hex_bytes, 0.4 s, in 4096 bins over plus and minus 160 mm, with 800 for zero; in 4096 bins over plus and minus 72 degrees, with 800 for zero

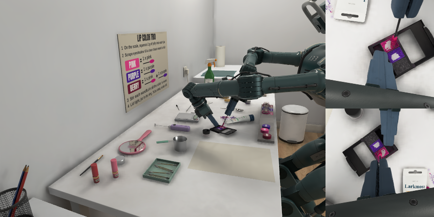R 291 377 998, -43 89 -13, -27 1 96, 2. L 234 434 1007, 57 82 0, -1 0 -100, 0. Base. Camera 458, -2 32 95, 100 5 0

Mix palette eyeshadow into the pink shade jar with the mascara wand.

7CE7A27E8800800800FFF800800800800800800FFF800800800
